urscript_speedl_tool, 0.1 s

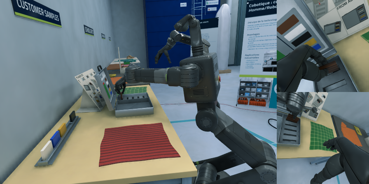R 189 151 1425, 0 100 0, -88 0 47, 96, tips 15 -12 123, 21 106 124, 4 106 125, -13 107 122, -28 104 102. L -164 362 1350, -1 100 9, 99 0 11, 7, tips 15 -35 125, 24 -57 126, 6 -58 125, -10 -43 56, -22 -42 51. Base. Camera 1245, -2 26 96, 100 7 0

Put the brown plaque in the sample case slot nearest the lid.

speedl(in_tool([0.000, 0.000, 0.000, 0.00, 0.00, 0.00]), a=5) # right
rq_move(0) # right
set_thumb([0.000, 0.000, 0.000]) # right
set_index([0.000, 0.000, 0.000]) # right
set_middle([0.000, 0.000, 0.000]) # right
set_ring([0.000, 0.000, 0.000]) # right
set_little([0.000, 0.000, 0.000]) # right
speedl(in_tool([-0.006, -0.006, 0.009, -0.06, 0.33, 0.04]), a=5) # left
rq_move(255) # left
set_thumb([0.000, 0.000, 0.000]) # left
set_index([0.000, 0.000, 0.000]) # left
set_middle([0.000, 0.000, 0.000]) # left
set_ring([0.000, 0.000, 0.000]) # left
set_little([0.000, 0.000, 0.000]) # left
set_base([0.000, 0.000, 0.00])
